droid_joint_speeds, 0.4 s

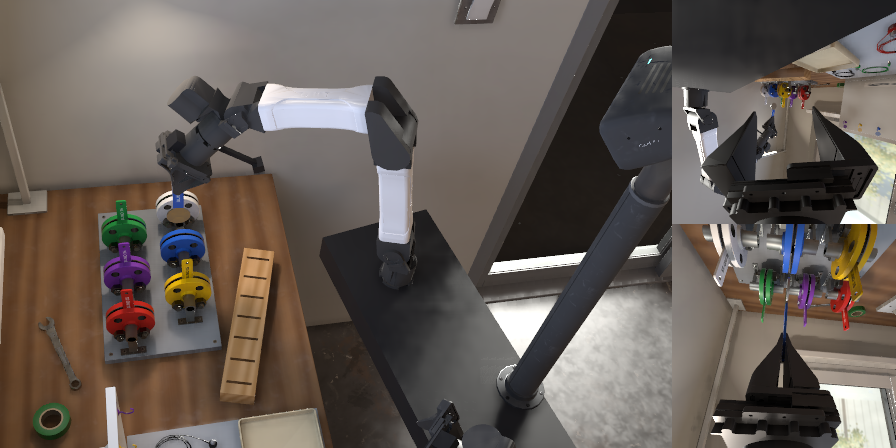R joints -36 11 96 37 75 -20, 427 -533 248, 62 -14 -78, 20 98 -1, 2. L joints 54 -23 168 -29 80 7, 210 35 151, 38 -82 -43, 85 49 -18, 75. Camera 686 418 1384, -34 -53 -77, -91 40 13

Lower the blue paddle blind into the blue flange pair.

[0.00, 0.00, 0.19, -0.19, 0.00, 0.02, 1.00, 0.00, 0.00, 0.00, 0.00, 0.00, 0.00, 0.00]
